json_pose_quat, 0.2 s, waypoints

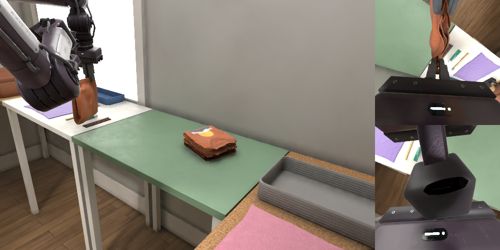R 494 203 249, 47 30 -83, 45 -89 -7, 6. L 590 252 247, 17 16 -97, -45 89 7, 7. Base. Camera 13 -699 482, 72 58 -38, 63 -78 2
{"right": {"position": [0.494, 0.203, 0.249], "rotation": [0.100, -0.932, -0.212, -0.275], "gripper": 0.006}, "left": {"position": [0.590, 0.252, 0.247], "rotation": [0.102, -0.226, 0.967, 0.059], "gripper": 0.007}, "base": [0.000, 0.000, 0.000]}

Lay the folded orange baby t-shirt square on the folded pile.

{"right": {"position": [0.493, 0.213, 0.252], "rotation": [0.129, -0.942, -0.148, -0.274], "gripper": 0.007}, "left": {"position": [0.593, 0.251, 0.249], "rotation": [0.096, -0.167, 0.976, 0.100], "gripper": 0.006}}
